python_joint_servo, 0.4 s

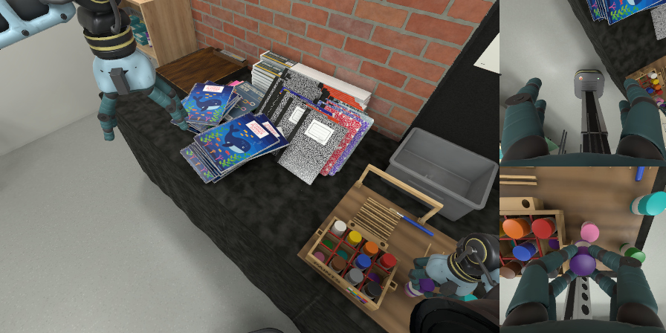R joints -48 21 41 120 -139 87 -57, 175 -478 132, 0 0 -100, -81 -59 0, 13, tips 19 -14 130, 19 15 130, -19 14 130, -19 -13 130. L joints 110 26 -94 82 -73 97 -34, 503 96 486, 0 0 -100, 0 -100 0, 112, tips 19 66 131, 19 -66 131, -19 -66 131, -19 66 131. Torso joints 824. Base. Camera 127 -18 778, 62 -13 -78, -21 -98 0
right.servo_j([-0.841, 0.358, 0.711, 2.087, -2.418, 1.517, -0.999])
right.gripper.move(0.013)
right.move_thumb(0.019, -0.014, 0.130)
right.move_index(0.019, 0.015, 0.130)
right.move_middle(-0.019, 0.014, 0.130)
right.move_ring(-0.019, -0.013, 0.130)
left.servo_j([1.927, 0.457, -1.644, 1.432, -1.266, 1.700, -0.588])
left.gripper.move(0.112)
left.move_thumb(0.019, 0.066, 0.131)
left.move_index(0.019, -0.066, 0.131)
left.move_middle(-0.019, -0.066, 0.131)
left.move_ring(-0.019, 0.066, 0.131)
torso.move(0.824)
base.move(0.000, 0.000, 0.000)

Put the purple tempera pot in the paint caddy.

right.servo_j([-0.701, 0.406, 0.475, 2.106, -2.540, 1.548, -0.793])
right.gripper.move(0.000)
right.move_thumb(0.019, -0.003, 0.125)
right.move_index(0.019, -0.006, 0.120)
right.move_middle(-0.019, -0.006, 0.121)
right.move_ring(-0.019, 0.008, 0.120)
left.servo_j([1.927, 0.459, -1.644, 1.436, -1.266, 1.699, -0.586])
base.move(0.000, 0.000, 0.001)
